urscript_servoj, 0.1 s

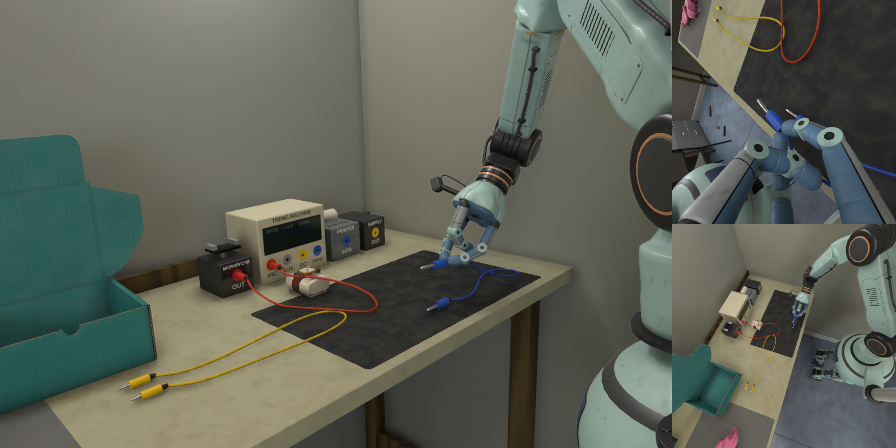R joints 39 37 107 -135 -65 -156, 388 -137 87, 10 67 -73, -6 -73 -68, 14, tips 0 28 101, 10 0 145, -7 -2 144. Torso joints 290. Base. Camera -155 630 391, 71 -66 -24, -69 -73 -5
servoj([0.6722, 0.6437, 1.8620, -2.3551, -1.1424, -2.7176])
rq_move(230)
set_thumb([0.000, 0.028, 0.101])
set_index([0.010, 0.000, 0.145])
set_middle([-0.007, -0.002, 0.144])
set_torso([0.290])
set_base([0.000, 0.000, 0.0000])

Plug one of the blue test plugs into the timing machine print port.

servoj([0.6698, 0.5839, 1.9125, -2.2380, -1.0797, -2.6649])
rq_move(255)
set_thumb([0.000, 0.027, 0.100])
set_index([0.000, 0.000, 0.141])
set_middle([0.004, -0.004, 0.138])
set_base([0.000, 0.000, -0.0001])
